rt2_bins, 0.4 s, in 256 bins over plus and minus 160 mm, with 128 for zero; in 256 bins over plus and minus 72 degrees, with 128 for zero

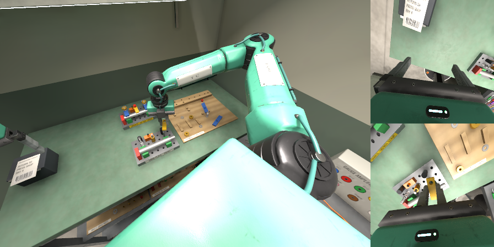R 491 -231 995, 0 0 -100, -57 -82 0, 19. L 567 238 1093, 0 0 -100, 0 -100 0, 110. Base. Head -40 48. Camera 116 -51 1445, 51 -43 -75, -64 -77 0

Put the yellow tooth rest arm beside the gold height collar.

0 125 175 121 128 127 162 255 128 128 128 128 128 128 0 128 128 128 128 128
